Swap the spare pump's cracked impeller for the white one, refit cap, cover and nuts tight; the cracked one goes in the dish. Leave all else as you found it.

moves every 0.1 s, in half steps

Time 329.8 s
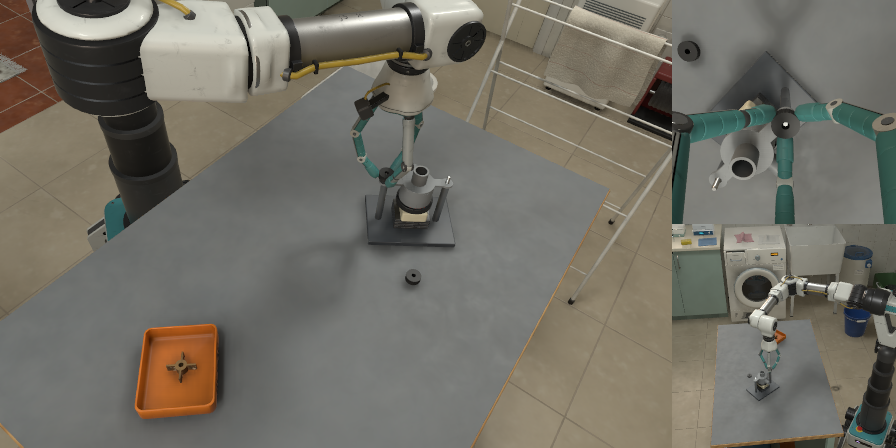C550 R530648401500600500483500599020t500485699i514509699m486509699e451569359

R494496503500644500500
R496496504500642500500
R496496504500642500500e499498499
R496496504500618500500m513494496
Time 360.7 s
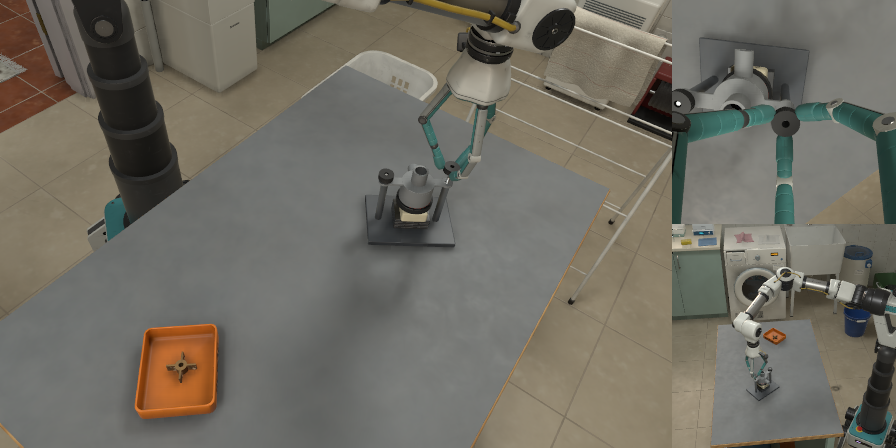C550 R555642402500600500592500461020t500485699i515509699m486509699e474544372

hold
hold
hold
R499498501
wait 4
R496500501
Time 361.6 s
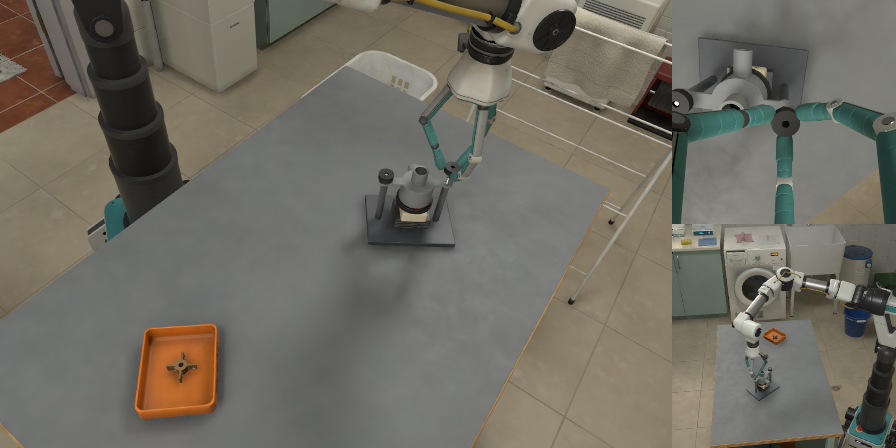C550 R555643402500600500592500461020t500485699i515509699m486509699e474544372

R494502503
R494506503
R494508503t500508498i489492495
R496508501
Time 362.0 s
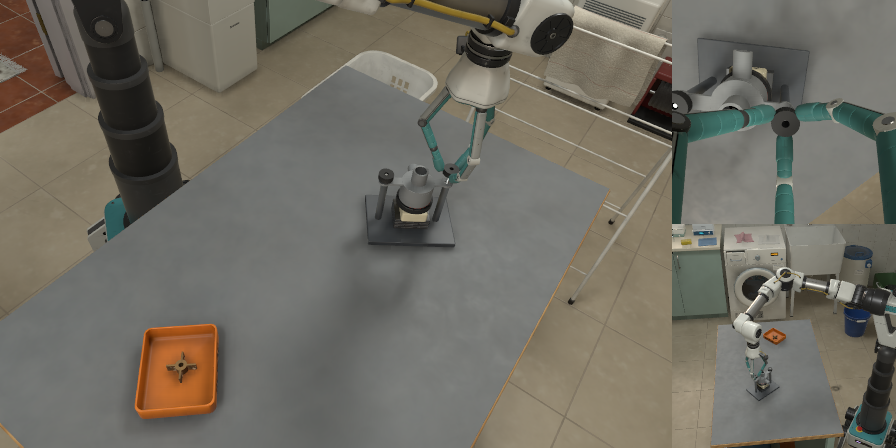C550 R555644402500600500592500461020t500485699i514509699m486509699e474545372

R496508501
R496508501t500507498i492494497m509494497
R496508501t500505499i494496498m507495498
R496508501
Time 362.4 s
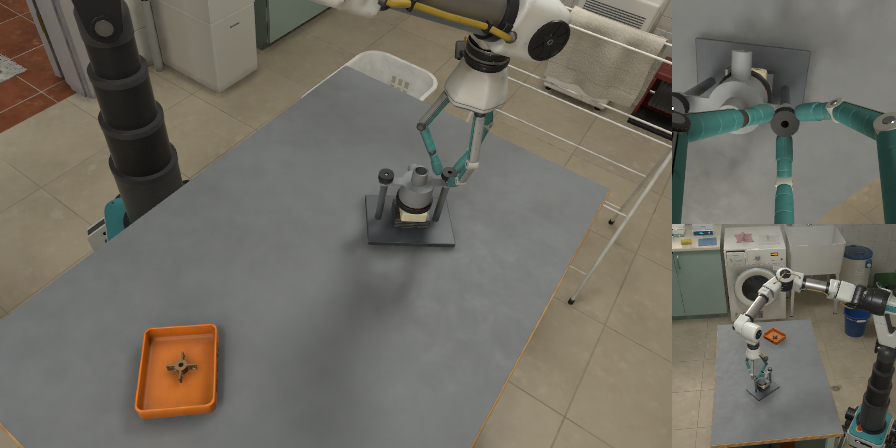C550 R555646402500600500592500461020t500484699i515508698m486508699e474545373

R496508501
Rt500506498m508495497
hold
Ri492494497m509494497
hold
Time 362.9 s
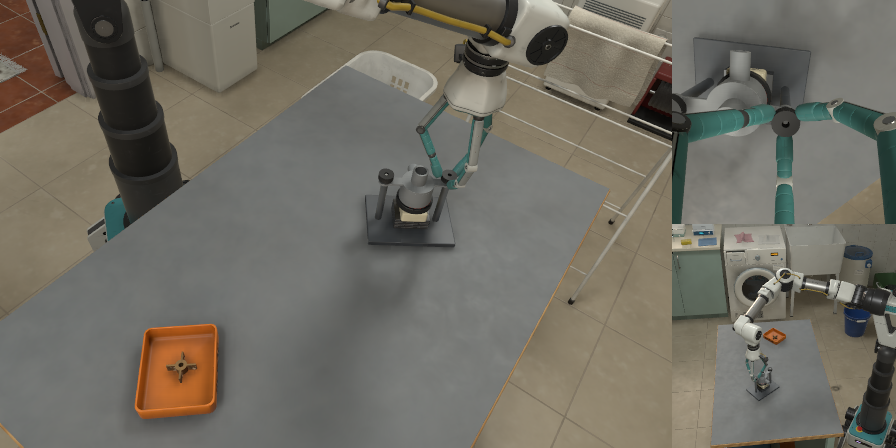C550 R555647402500600500592500461020t500485699i515509699m486509699e474545373

hold
R497498503500542500500
R497498503500586500500
R497496503500622500500t500507498i490494496m510492496e503498503
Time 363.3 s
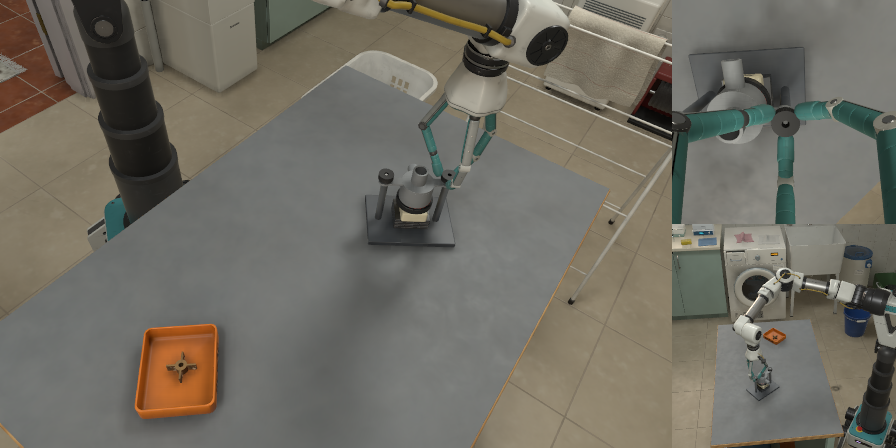C550 R555647402500600500579500439020t500485699i515508699m486510699e475545373

R497496503500634500500t500508498i488494496m510490496
R497498503500638500500t500506498i490496497m508491496
R497498503500640500500t500505499i492497498m506492497
R498496504500640500500
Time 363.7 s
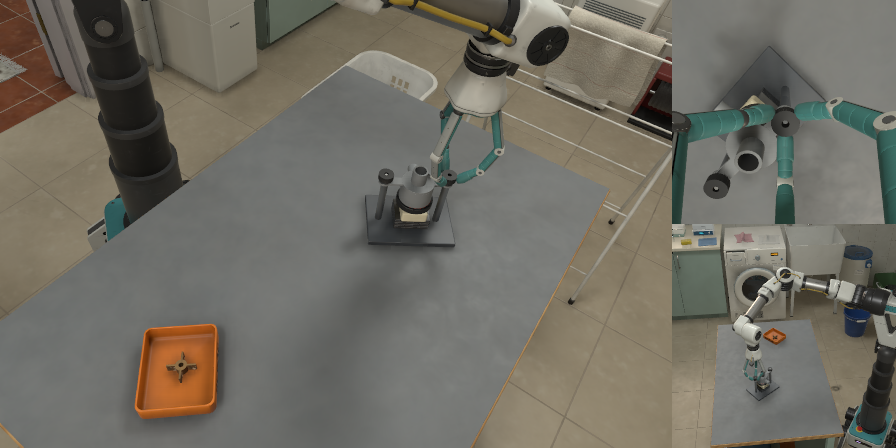C550 R555647402500600500515500401020t500484699i515508699m486509699e475543374

R497496503500640500500i491497497m507492497e504496504
R499496501499640499500t500507498i490496497m508492497
R499498501499640499500t500506498i491496497m507492497
R499496501499640499500t500505498i492497497m506493497
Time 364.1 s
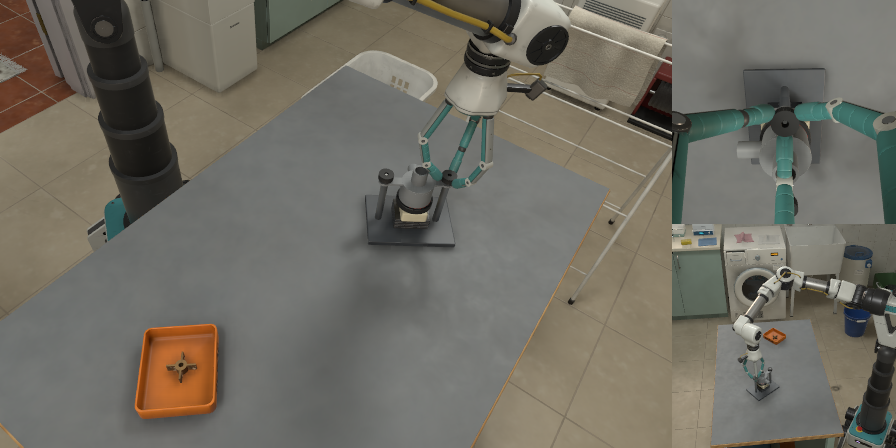C550 R555647402500600500450500414020t500484699i515508699m486509699e476542375

R499498501500640500500
R499496501500640500500i492497498e507494507
R499496501500640500500
R497496500500640500500
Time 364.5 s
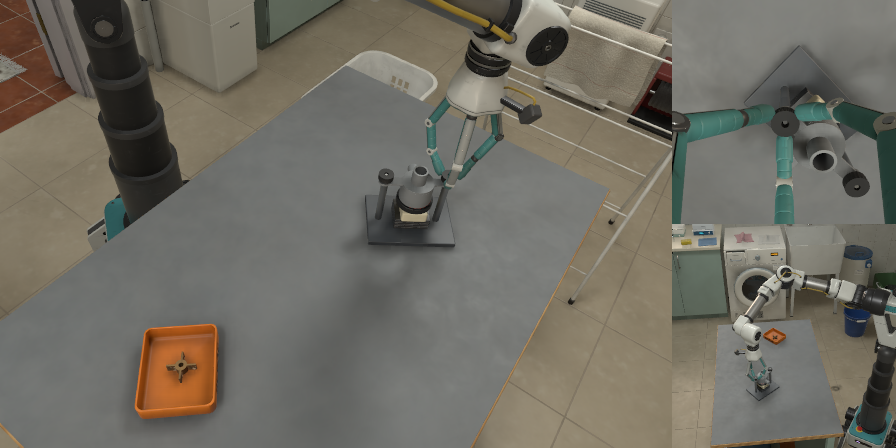C550 R556647402500600500401500483020t500484699i515509699m486509699e477539376

R497496500500640500500
R497496500500640500500
R497496500499640499500e505488509
R497496500499640499500
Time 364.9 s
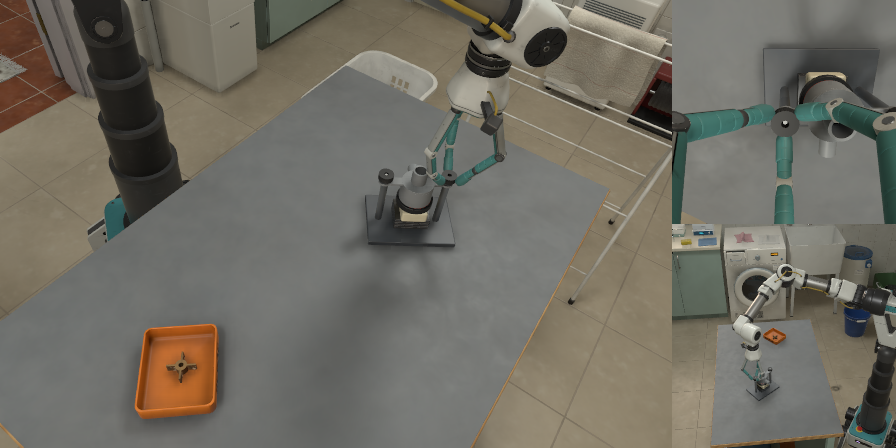C550 R556647401500600500413500549020t500484699i515509699m485509699e477537377

R496496501499640499500
R494496500500640500500t500506499i491496497m508492497
R496496501500640500500t500505499i492497498m507493498
R494496500500640500500e508488512
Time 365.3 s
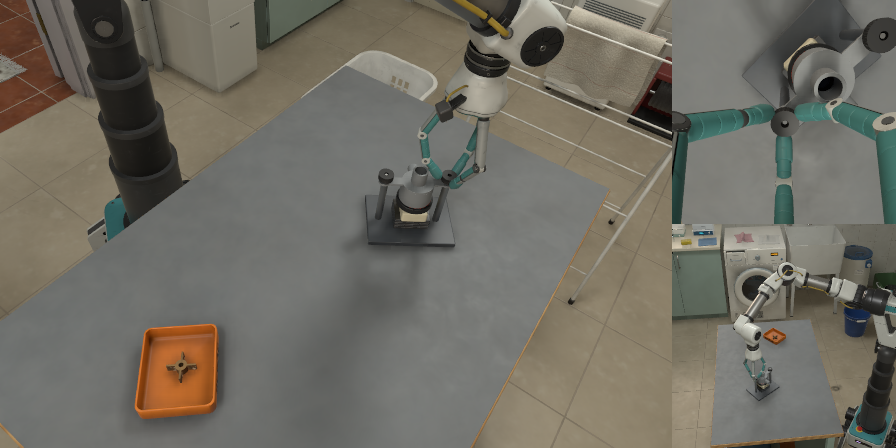C550 R555647401500600500481500598020t500484699i514509699m485508699e478533379

R496496501500640500500m507493497
R496498501500640500500
R496498501500640500500
R496496501500640500500
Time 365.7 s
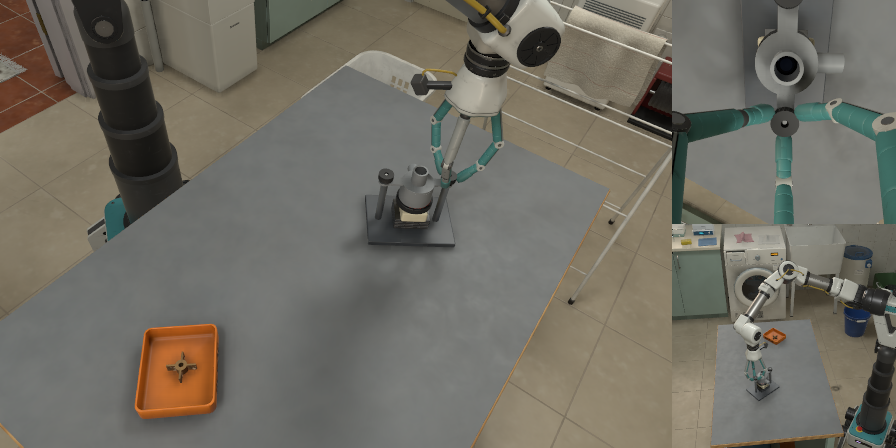C550 R555647401500600500547500588020t500484699i514509699m485508699e479529382

R494496503500634500500
R496496501500598500500
hold
R496496501500522500500
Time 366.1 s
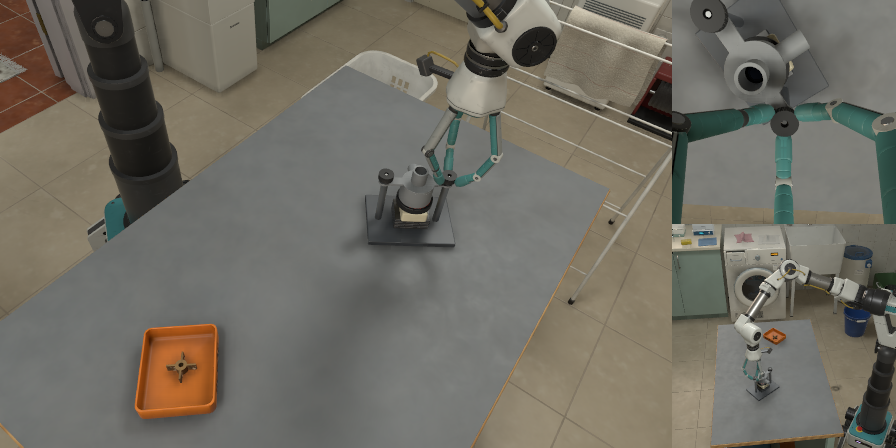C550 R555647401500600500589500546020t500484699i514509699m485508699e481525386

hold
hold
hold
R496498501499498499500t500503499i497498499m504497499
R497496503499494499500t500499500i500499500m501500500
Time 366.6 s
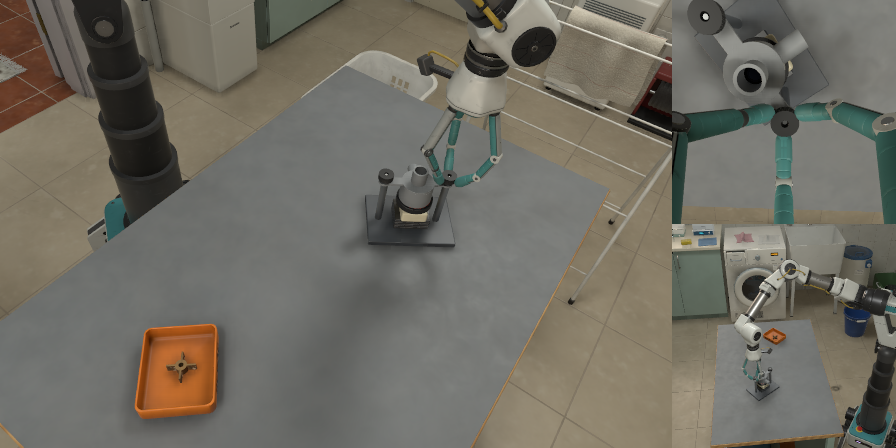C550 R555647401500600500590500544021t500484699i515509699m485509699e481525386

R497488503500482500500i501501500m499500500
R497482503500466500500t500498500i501501500m498501500
R499482501500432500500t500498500i502501500e491524478
R497488503500400500500t500498500i502501500m498501500
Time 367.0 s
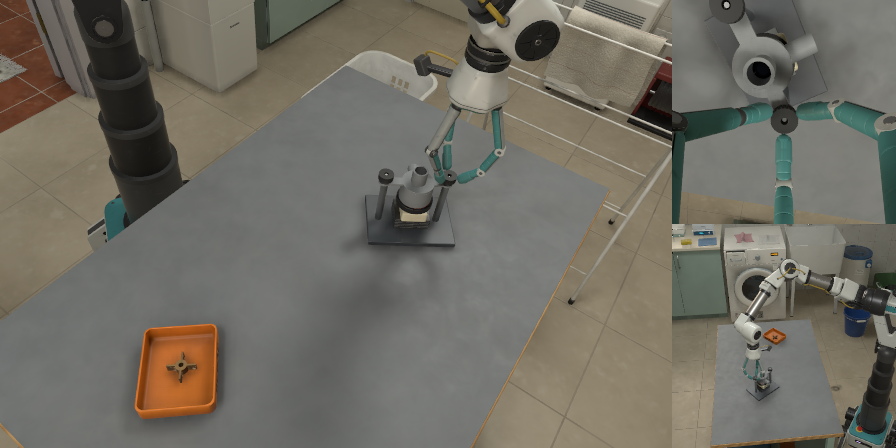C550 R555645402500600500577500564026t500481699i516510699m483509699e480525385

R499492501500376500500t500497500
R497496500500366500500m499501500
R497496500500362500500i501500500
R496496501500360500500
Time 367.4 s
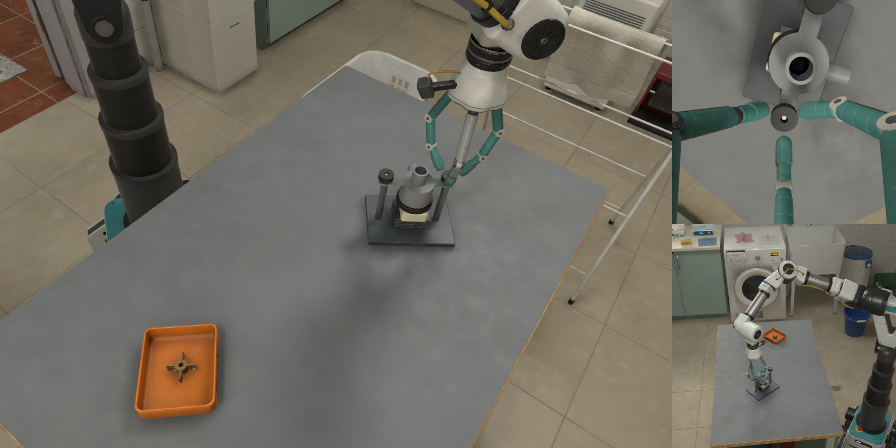C550 R555645402500600500514500599029t500479699i518511699m482510700e478530381

R496498501500360500500
R497498503500360500500
R497498503500360500500
R497496503500360500500e494530484
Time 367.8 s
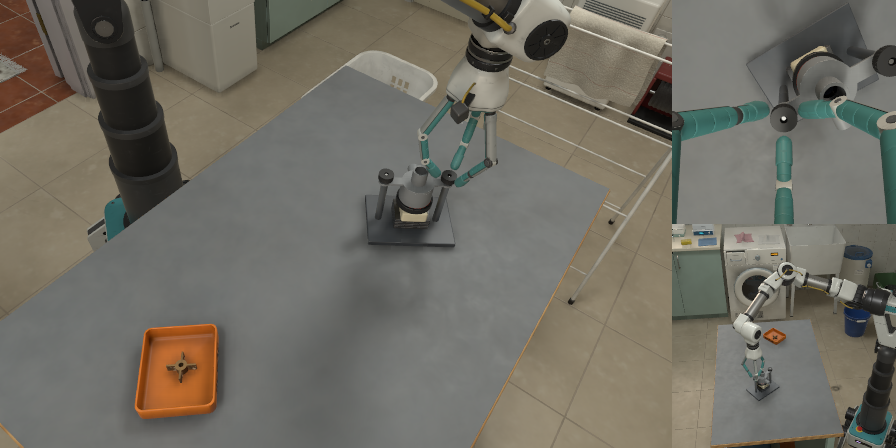C550 R555645402500600500449500586030t500479699i518511699m482510700e477534378

R496496501500360500500
R496496501500360500500
R496496501500360500500
R497496503500360500500
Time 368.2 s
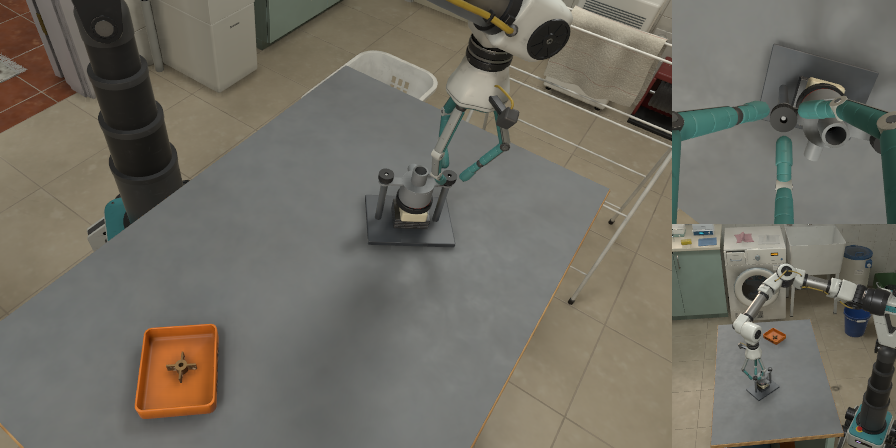C550 R555645402500600500401500516030t500479699i518511699m482511700e476537376

R497496503500360500500
R496496501501360499500
R496498501501360499500e495526488
R496498501501360499500
